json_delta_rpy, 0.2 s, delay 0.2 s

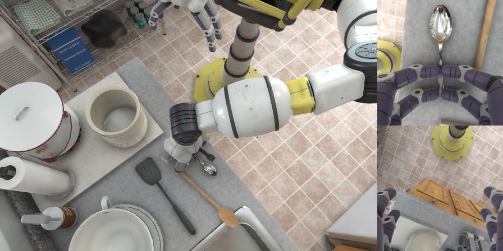R 448 -129 228, 0 0 -100, -12 99 0, 202, tips 29 -117 235, 29 116 235, -29 116 235, -29 -116 235. L 789 74 -1, 1 1 -100, 99 -17 1, 0, tips 29 13 208, 29 -11 207, -29 -14 211, -29 15 211. Camera 985 199 999, -28 -16 -95, -50 86 0

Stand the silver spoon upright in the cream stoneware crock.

{"left": {"position": {"x": -1.1, "y": -0.6, "z": 7.5}, "thumb": {"thumb_x": 0.0, "thumb_y": 4.1, "thumb_z": 2.2}, "index": {"index_x": 0.0, "index_y": -6.1, "index_z": 3.2}, "middle": {"middle_x": 0.0, "middle_y": -5.0, "middle_z": 3.1}, "ring": {"ring_x": 0.0, "ring_y": 4.9, "ring_z": 3.2}}}
